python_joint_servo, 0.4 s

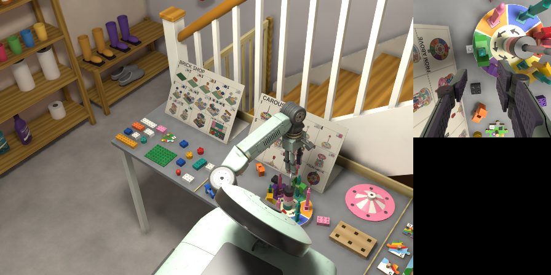R joints -63 108 75 80 67 106 79, 732 166 196, -3 -12 -99, -98 22 0, 41. Torso joints 570. Base. Camera -407 -286 1448, 59 45 -67, 56 -82 -6
arm.servo_j([-1.105, 1.880, 1.315, 1.401, 1.172, 1.846, 1.382])
arm.gripper.move(0.041)
torso.move(0.570)
base.move(0.000, 0.000, 0.000)

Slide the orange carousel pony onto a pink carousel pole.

arm.servo_j([-1.075, 1.861, 1.360, 1.179, 1.303, 1.889, 1.816])
